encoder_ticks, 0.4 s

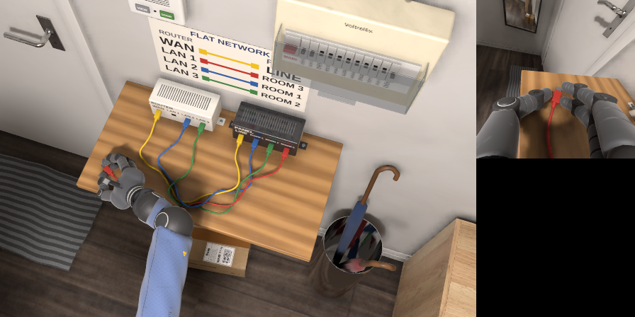R joints -15 34 15 104 -59 -6 94, 619 -398 23, 60 59 -55, 80 -52 31, 15, tips 0 -18 176, 15 19 178, -15 19 178. Torso joints 922. Base. Camera 34 -766 1432, 40 0 -91, 0 -100 0
1873,2436,2216,3226,1376,1980,3117,15,0,-18,176,15,19,178,-15,19,178,922,0,0,2048

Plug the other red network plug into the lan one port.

1873,2435,2213,3221,1380,1974,3108,3,0,-12,176,15,11,178,-15,13,178,921,0,0,2048
